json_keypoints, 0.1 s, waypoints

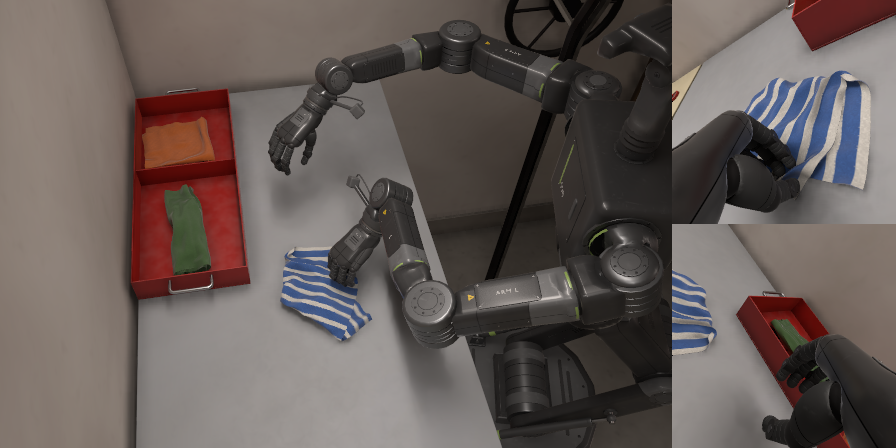R 643 -165 137, 11 13 -98, 64 75 17, 40, tips 15 19 124, 21 74 125, 4 75 125, -12 74 121, -27 77 109. L 507 39 16, 3 2 -100, -71 -70 -4, 8, tips 14 -34 125, 21 -59 125, 4 -57 126, -12 -56 122, -28 -59 109. Base. Camera 439 856 1234, 6 -61 -79, -99 -11 0
{"right": {"points": [629.5, -180.7, 255.5, 623.8, -187.5, 132.1, 662.5, -142.6, 142.5], "thumb": [15.1, 19.1, 124.3], "index": [21.0, 74.2, 125.3], "middle": [4.3, 74.5, 125.1], "ring": [-12.4, 74.3, 121.2], "little": [-27.4, 76.6, 109.4]}, "left": {"points": [503.7, 36.3, 136.0, 497.1, 29.0, 15.5, 517.3, 49.0, 16.6], "thumb": [14.3, -34.5, 125.2], "index": [20.9, -58.5, 125.4], "middle": [4.3, -57.3, 125.7], "ring": [-12.4, -56.2, 121.9], "little": [-27.9, -58.8, 109.2]}, "base": [0.0, 0.0, 0.000]}

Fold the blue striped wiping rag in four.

{"right": {"points": [629.9, -180.2, 255.2, 623.9, -187.3, 131.8, 663.2, -141.7, 142.3], "thumb": [15.0, 19.2, 124.3], "index": [21.1, 74.0, 125.3], "middle": [4.4, 74.7, 124.9], "ring": [-12.3, 74.4, 122.1], "little": [-28.1, 75.4, 109.4]}, "left": {"points": [506.2, 40.1, 132.7, 501.9, 35.7, 12.5, 516.3, 49.9, 13.1], "thumb": [14.7, -42.8, 124.3], "index": [21.0, -52.1, 125.4], "middle": [4.3, -50.8, 125.3], "ring": [-12.4, -48.6, 121.9], "little": [-28.0, -52.3, 109.2]}, "base": [-0.6, 0.5, 0.000]}
